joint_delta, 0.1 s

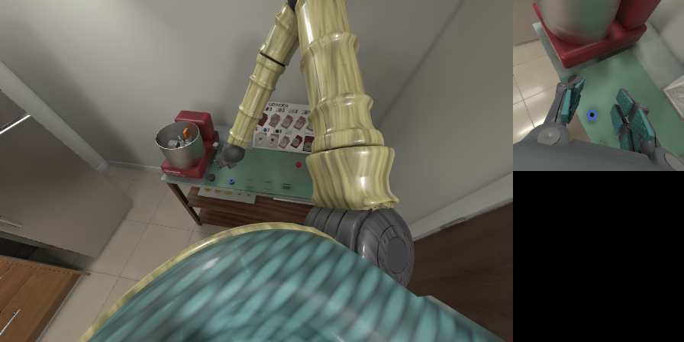R joints 128 31 11 131 21 42 135, 654 -281 182, 59 -3 -81, -4 -100 1, 56. Torso joints 799. Base. Head -39 52. Camera 108 -49 840, 47 -39 -79, -64 -77 0

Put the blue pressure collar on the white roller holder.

R434561503512360552488500 B500500500
